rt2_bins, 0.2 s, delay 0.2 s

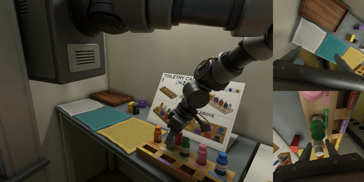R 264 -368 871, 5 37 -93, -99 13 0, 46. L 513 274 1113, 0 0 -100, 0 -100 0, 110. Camera -291 -528 1219, 84 47 -27, 49 -87 -1

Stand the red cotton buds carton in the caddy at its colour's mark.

0 128 129 147 128 128 126 149 128 128 128 128 128 128 0
